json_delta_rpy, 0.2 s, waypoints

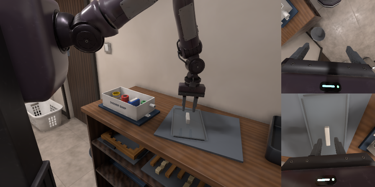R 147 -634 87, 0 1 -100, 35 94 1, 36. L 511 22 303, 0 0 -100, 0 100 0, 110. Base. Camera -477 -309 442, 91 -14 -38, -15 -99 0

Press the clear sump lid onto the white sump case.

{"right": {"position": {"x": -1.6, "y": -2.2, "z": -1.8}, "rotation": {"roll": -0.6, "pitch": 0.3, "yaw": -0.6}}, "left": {"position": {"x": 0.3, "y": 0.7, "z": -0.2}, "rotation": {"roll": -0.1, "pitch": 0.0, "yaw": 0.0}}}
